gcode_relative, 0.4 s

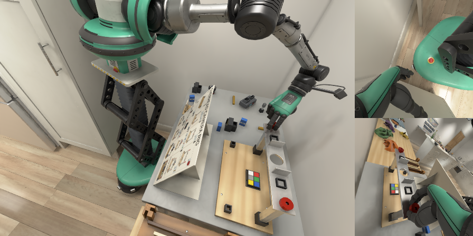R 162 -682 1018, 0 -1 -100, -97 22 0, 19, tips 17 30 124, 23 59 123, 7 69 126, -10 42 56, -22 42 51. L 70 270 516, -64 5 -76, -74 23 64, 96, tips 15 12 123, 21 -106 124, 4 -106 125, -13 -107 122, -28 -104 102. Base. Camera -419 -652 1484, 54 44 -72, 65 -76 3

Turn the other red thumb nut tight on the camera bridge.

T1 G91 G1 X-0.5 Y0.3 Z0.0 A0.2 B-0.3 C-1.1 S31.7
T1 M100 (thumb) -0.4 -6.9 0.3
T1 M100 (index) 0.5 8.7 0.5
T1 M100 (middle) -0.1 5.4 -0.9
T1 M100 (ring) 0.1 -0.5 2.6
T1 M100 (little) -0.1 -0.8 1.8
M100 (base) 0.1 0.3 0.1
